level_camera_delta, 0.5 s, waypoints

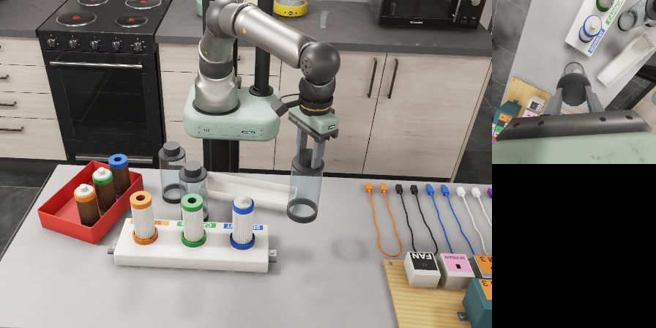R 154 624 883, 0 100 0, -54 0 84, 42. Base. Camera 911, 1 59 81, 100 -2 0

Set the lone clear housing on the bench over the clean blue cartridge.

R393419486500453500490
